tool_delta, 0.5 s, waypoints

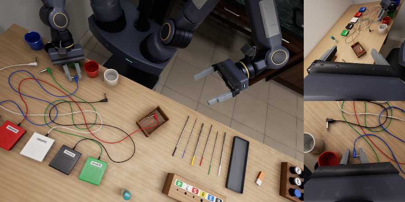R -166 667 340, 19 87 -46, -93 0 -38, 27. L 288 462 240, -79 52 -33, -12 40 91, 110. Camera 704, 22 91 35, 97 -23 0

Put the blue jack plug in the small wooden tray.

R496499514500500500497 L500500500500500500500
